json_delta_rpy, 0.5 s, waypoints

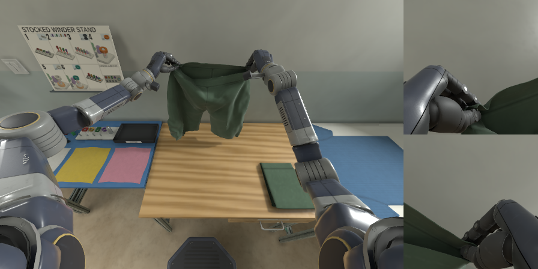R 772 -211 677, 75 15 -65, 66 -1 75, 0, tips 14 39 125, 22 49 125, 6 49 126, -12 47 122, -28 49 110. L 778 116 680, 66 -63 -42, -45 12 -89, 0, tips 15 -41 125, 22 -53 126, 3 -50 125, -12 -47 122, -28 -48 110. Base. Head 0 49. Camera 114 0 965, 66 0 -75, 0 -100 0

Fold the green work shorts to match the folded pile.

{"right": {"position": {"x": 9.6, "y": -1.9, "z": -42.6}, "rotation": {"roll": -0.1, "pitch": -0.1, "yaw": 0.6}, "grip": 0.01, "thumb": {"thumb_x": 5.0, "thumb_y": 36.3, "thumb_z": -19.4}, "index": {"index_x": -3.1, "index_y": -19.4, "index_z": -9.6}, "middle": {"middle_x": -1.1, "middle_y": -11.0, "middle_z": -6.8}, "ring": {"ring_x": 0.0, "ring_y": 0.5, "ring_z": 0.0}}, "left": {"position": {"x": 9.8, "y": 2.6, "z": -46.0}, "rotation": {"roll": 0.7, "pitch": 0.4, "yaw": 0.6}, "thumb": {"thumb_x": 5.4, "thumb_y": -37.0, "thumb_z": -19.6}, "index": {"index_x": -3.6, "index_y": 23.1, "index_z": -11.0}, "middle": {"middle_x": 1.7, "middle_y": 8.9, "middle_z": -4.9}}, "head": {"pan": -0.1, "tilt": 0.0}}
